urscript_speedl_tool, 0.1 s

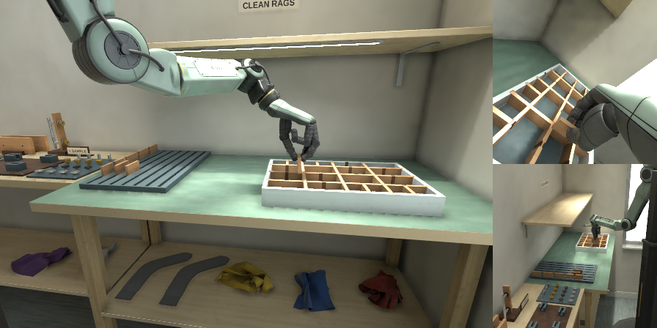R 149 181 703, 9 99 -8, 98 -10 -16, 4, tips 20 43 148, 31 66 150, 8 66 149, -14 46 70. Base. Camera 295, 0 28 96, 100 2 0

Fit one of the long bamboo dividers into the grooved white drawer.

speedl(in_tool([-0.021, 0.156, 0.027, 0.00, -0.06, 0.00]), a=5)
rq_move(255)
set_thumb([0.000, 0.000, 0.000])
set_index([0.000, 0.000, 0.000])
set_middle([0.000, 0.000, 0.000])
set_ring([0.000, 0.000, 0.000])
set_base([0.000, 0.000, 0.00])
